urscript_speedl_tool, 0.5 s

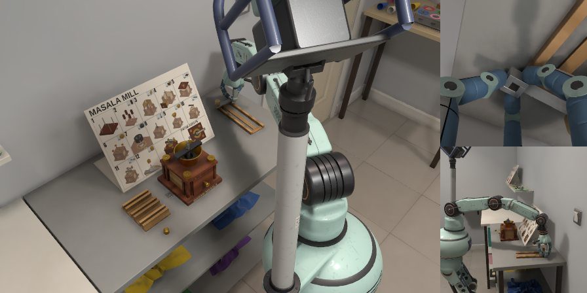R 68 1018 1394, -3 99 14, -77 6 -63, 19, tips 0 -16 146, 17 9 146, -15 7 146. Base. Camera 1049, 1 68 73, 100 -2 0

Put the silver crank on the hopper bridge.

speedl(in_tool([-0.009, -0.002, -0.102, 0.00, 0.03, 0.40]), a=5)
rq_move(248)
set_thumb([0.000, 0.000, 0.000])
set_index([0.000, 0.000, 0.000])
set_middle([0.000, 0.000, 0.000])
set_base([0.000, 0.000, 0.000])
